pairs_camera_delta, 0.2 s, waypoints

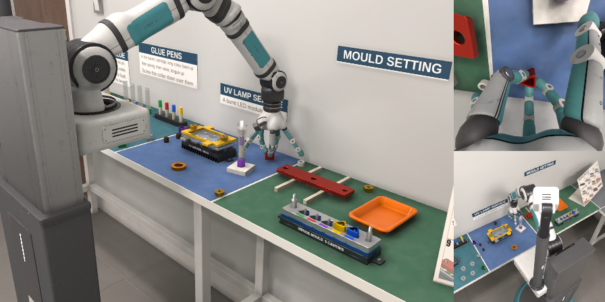R 148 2 1600, -1 93 37, -3 -37 93, 16, tips 0 -14 146, 103 -33 138, 11 13 146, -11 14 146, -103 -33 137. Base. Camera 633, 1 -93 -37

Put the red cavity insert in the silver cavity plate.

position x=+0 y=-32 z=-13 rotation rx=-0.1 ry=+0.5 rz=+0.2 grip=-14 thumb thumb_x=+0 thumb_y=+14 thumb_z=-8 index index_x=-5 index_y=+2 index_z=+3 middle middle_x=-9 middle_y=-11 middle_z=-7 ring ring_x=+9 ring_y=-10 ring_z=-7 little little_x=+5 little_y=+2 little_z=+4 | base forward=+0 left=+0 turn_left=+0.0
